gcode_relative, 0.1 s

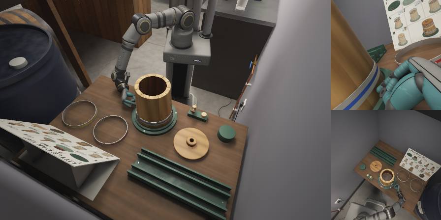R 512 -197 824, 29 91 -31, 95 -30 0, 0, tips 18 37 67, 15 40 104, 5 36 62. Base. Camera 1113 24 1557, -62 -7 -78, -13 99 2

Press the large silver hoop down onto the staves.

G91 G1 X0.4 Y1.2 Z1.3
